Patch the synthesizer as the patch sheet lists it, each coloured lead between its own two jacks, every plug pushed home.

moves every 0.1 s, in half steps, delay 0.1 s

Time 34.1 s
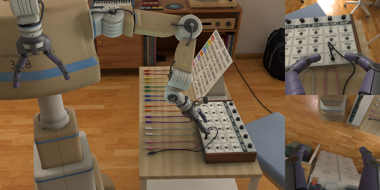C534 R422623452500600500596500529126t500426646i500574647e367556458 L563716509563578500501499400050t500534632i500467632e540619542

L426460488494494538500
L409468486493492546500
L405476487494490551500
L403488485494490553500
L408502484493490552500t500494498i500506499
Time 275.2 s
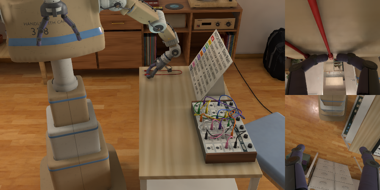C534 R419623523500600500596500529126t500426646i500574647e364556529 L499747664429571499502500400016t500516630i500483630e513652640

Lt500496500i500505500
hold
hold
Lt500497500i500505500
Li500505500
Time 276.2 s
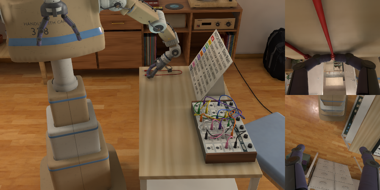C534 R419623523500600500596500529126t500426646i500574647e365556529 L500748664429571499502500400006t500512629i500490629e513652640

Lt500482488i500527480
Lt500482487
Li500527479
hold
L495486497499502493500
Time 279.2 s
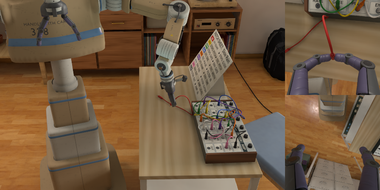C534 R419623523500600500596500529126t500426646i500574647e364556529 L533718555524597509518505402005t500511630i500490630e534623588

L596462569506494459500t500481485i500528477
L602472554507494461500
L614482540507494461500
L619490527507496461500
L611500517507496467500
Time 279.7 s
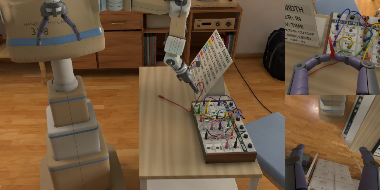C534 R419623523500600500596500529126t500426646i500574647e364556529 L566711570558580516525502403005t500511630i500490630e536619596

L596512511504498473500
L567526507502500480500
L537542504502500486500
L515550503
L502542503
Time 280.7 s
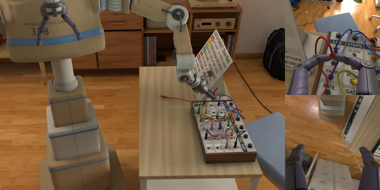C534 R419623523500600500596500529126t500426646i500574647e364556529 L583723571570569519526500404005t500511630i500490631e533628590

L494502499
L488514497e491510476
L485520497501500502500e489516473
L490520498
L493518501
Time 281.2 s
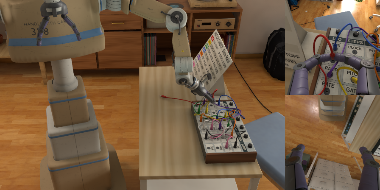C534 R419623523500600500596500529126t500426646i500574647e364556529 L581728571569569520526501404005t500511630i500490631e532631586

L496512501t500489493i500517489
L496508501t500487492i500520487
L497508500t500485490i500523484
L497506500t500484488i500525481
Lt500482487i500528479
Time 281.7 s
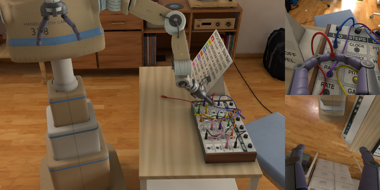C534 R419623523500600500596500529126t500426646i500574647e364556529 L581730571569569520527501404005t500511630i500490631e531633585

Lt500480485i500530476
hold
hold
L496506501
L496512501
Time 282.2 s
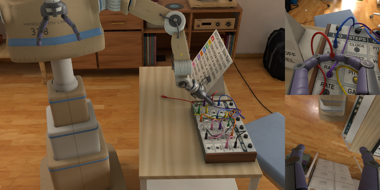C534 R419623523500600500596500529126t500426646i500574647e365556529 L581731571569570520527501404005t500511630i500489631e531633585

L496512501
L496510501
L497512500
L497514500
L498516501
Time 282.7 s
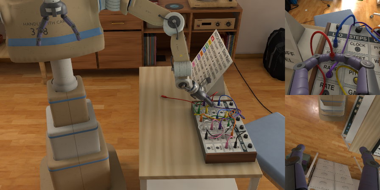C534 R419623523500600500596500529126t500426646i500574647e365556529 L581732571569570520527500404005t500511630i500489631e530634584

L498514501
L498514501
L498516501
L498516501
L498516501
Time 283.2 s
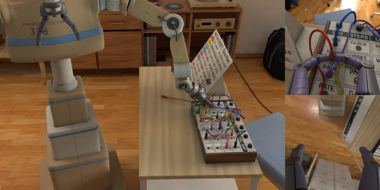C534 R419623523500600500596500529126t500426646i500574647e365556529 L581733571569569520527500404005t500511630i500489631e529636584

L498516501
hold
hold
L498506501t500483488i500528479
L498498501t500492494i500516489
Lt500502499i500500498
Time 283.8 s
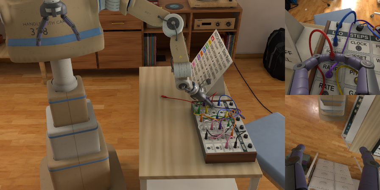C534 R419623523500600500596500529126t500426646i500574647e365556529 L581733571569570520527501404005t500511630i500489631e530635584

L498498501t500506500i500494499
Lt500507501i500493500
Lt500507502i500493501
Lt500505502i500497501
Li500500501
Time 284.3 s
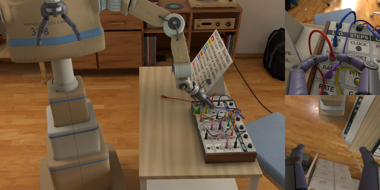C534 R419623523500600500596500529126t500426646i500574647e364556529 L582733571569570519527501404019t500518630i500482630e530635584

L496494501t500509500i500495500
L496478501501502502500t500521500i500485501
L498460501t500522500i500485501
L498444501502502503500t500518500
L497436502502504506500t500506501
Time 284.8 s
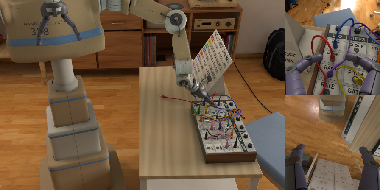C534 R419623523500600500596500529126t500426646i500574647e364556529 L582726571568571519525502403055t500540630i500469632e533629588

L494434505501504507500t500495501
L486436511502506512500t500492501
L465444523503510520500t500493500
L443454535505514529500
L425462547506518536500t500498500
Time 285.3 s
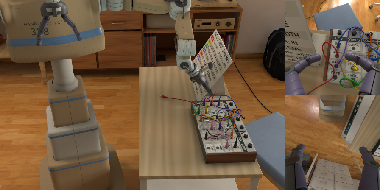C534 R419623523500600500596500529126t500426646i500574647e364556529 L574712575557581515516507402051t500534631i500467632e537617604

L416468555505522542500
L410474557507522543500
L410482557508522545500
L413492554508522545500
L414502553506522546500t500495499i500506499
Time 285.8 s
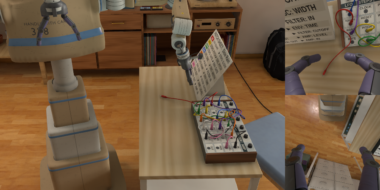C534 R419623523500600500596500529126t500426646i500574647e364556529 L551707589525596512491514401050t500533631i500467632e535612626

L421518548506522546500t500489499i500512499
L430536543506522546500
L439554539506522546500t500493499i500512499
L448564531505522545500t500496499i500506499
L453568527507522543500i500505500
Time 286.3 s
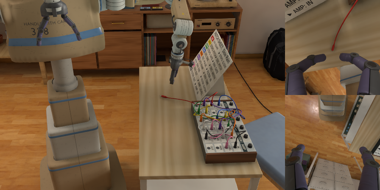C534 R419623523500600500596500529126t500426646i500574647e364556529 L532719600486598516465510407024t500522630i500481631e534613627

L457566527504520540500
L463558524503518536500t500498500
L469546519503516529500t500497500
L477532513502510519500t500500499i500502499
L483520511502506512500t500496498i500508496
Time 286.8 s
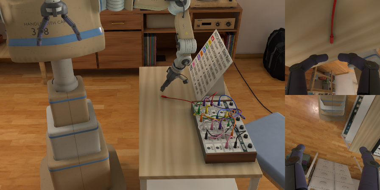C534 R419623523500600500596500529126t500426646i500574647e364556529 L523733606461589524449501414019t500519630i500484631e536621611

L491508505499502506500t500499500i500502499
Lt500498501i500498501
L498496501500500500500
Lt500500501
L498500501
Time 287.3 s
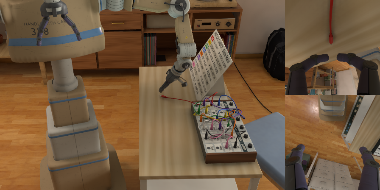C534 R419623523500600500596500529126t500426646i500574647e364556529 L522735606459588525448500415016t500517630i500484630e536623610

L498510501504502505500
L501522502509502511500
L504534502511502514500
L506542501512504518500
L504538502511504517500
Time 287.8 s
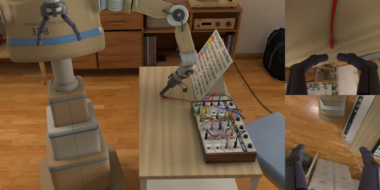C534 R419623523500600500596500529126t500426646i500574647e364556529 L523741607451582531447500415017t500517630i500484631e535630601

L503528500506502511500
L500520500504502505500
L497514500
L496506501
L498500501
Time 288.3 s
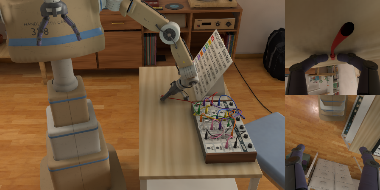C534 R419623523500600500596500529126t500426646i500574647e364556529 L523748607446576536445500417017t500517630i500484630e526645589

hold
hold
Lt500495500i500505500
hold
hold
Lt500497501i500505501
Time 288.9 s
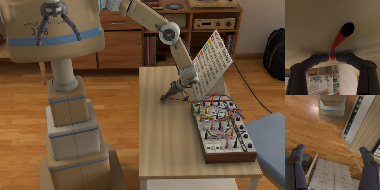C534 R419623523500600500596500529126t500426646i500574647e365556529 L523748606446576536445500417009t500513629i500487630e526646589

Lt500502500i500500501
Lt500495497i500511494
Lt500488491i500520485
Lt500483488i500526479
Li500525481
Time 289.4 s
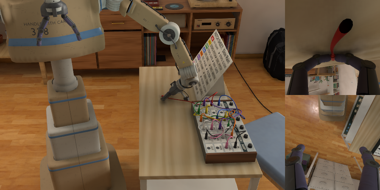C534 R419623523500600500596500529126t500426646i500574647e364556529 L523748606446576536445500417006t500512628i500490629e526646589

Lt500482488i500526480
Li500527480
hold
Li500527479
L497496502
L498482504497498493500
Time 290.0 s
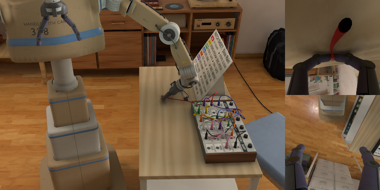C534 R419623523500600500596500529126t500426646i500574647e364556529 L523748606446576536445500417005t500511629i500490630e526645589

L500466503493496485500t500484489i500525481
L509446493491494476500t500487491i500521485
L524434478488494469500t500490494i500516490
L546426461483492463500t500492496i500513492
L564426449483492460500t500491495i500515491
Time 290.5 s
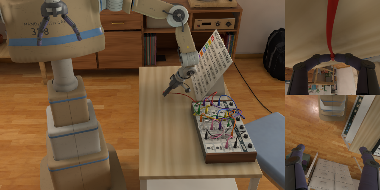C534 R419623523500600500596500529126t500426646i500574647e364556529 L528736603462588527449504414005t500511629i500490630e536623607

L572426443483492457500t500489493i500518488
L573426441482492455500t500487492i500520486
L575432443482490455500t500486490i500523483
L573442444483490457500t500484488i500525480
L573452444482492455500t500482487i500527478
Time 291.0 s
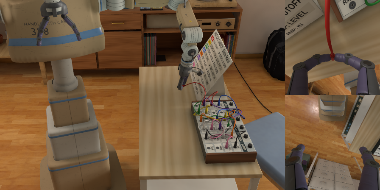C534 R419623523500600500596500529126t500426646i500574647e364556529 L550718587499600509459508409005t500511629i500490630e536614620

L572462445482492455500
L569472445481490454500t500481486i500528477
L567482443481490454500
L567490446482492455500
L570496447482492453500
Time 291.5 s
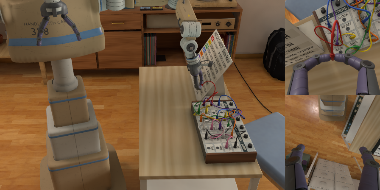C534 R419623523500600500596500529126t500426646i500574647e364556529 L570711571539592495471507405005t500511630i500489630e536614618

L567500446481492454500
L564502449482492455500
L555512456484492461500
L544524465488494469500
L527540479491498479500
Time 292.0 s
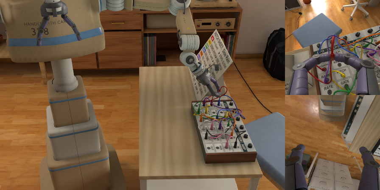C534 R419623523500600500596500529126t500426646i500574647e364556529 L589712558571569487481502402005t500511630i500489630e537621605

L510550490496500488500
L500546497
L496534501
L495516504t500483488i500527479
Lt500486491i500523484
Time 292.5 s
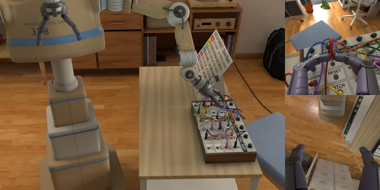C534 R419623523500600500596500529126t500426646i500574647e364556529 L592723555577563486482500402005t500511630i500489630e535629598

Lt500490494i500518489
Lt500491495i500515491
L498498501
L497508502502504503500t500491494
L493518503502506506500
L493520503501504504500
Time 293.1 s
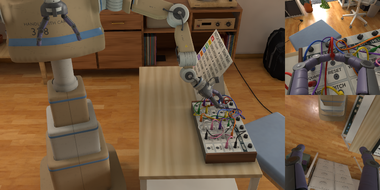C534 R419623523500600500596500529126t500426646i500574647e364556529 L592725555575564485480501402005t500511630i500490631e534629598

L494518502
L497514502501502502500
L498508501
L498506501500500500500
L497504502
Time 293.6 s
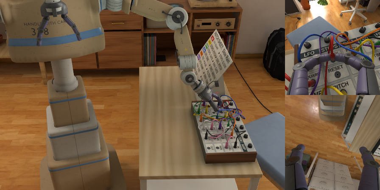C534 R419623523500600500596500529126t500426646i500574647e364556529 L591730556574566484478501402005t500511630i500489631e533632596

L496502501t500490494i500517490
Lt500488492i500520487
L498500501t500486491i500522485
Lt500484489i500525482
Lt500483487i500527479
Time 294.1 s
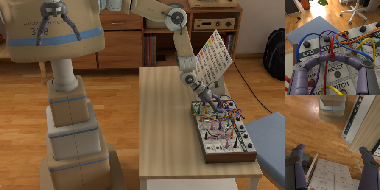C534 R419623523500600500596500529126t500426646i500574647e364556529 L591730556574566484478501402005t500511630i500489631e533633595

L497502502t500481486i500529477
L497506502
L497508502
L497508502
L498508501
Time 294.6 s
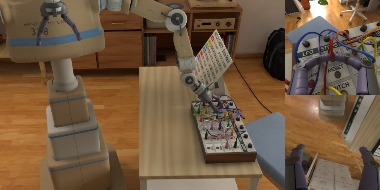C534 R419623523500600500596500529126t500426646i500574647e364556529 L591731556574565484478501402005t500511630i500489631e533634595

L498510501
L498512501
L498516501
L498516501
L498512501
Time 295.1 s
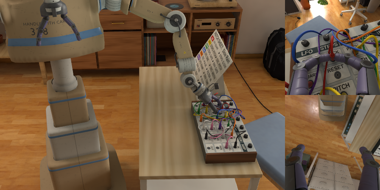C534 R419623523500600500596500529126t500426646i500574647e365556529 L592733556574565484478501402005t500511629i500489630e532635594

L498516501
L498518501
hold
L498518501
hold
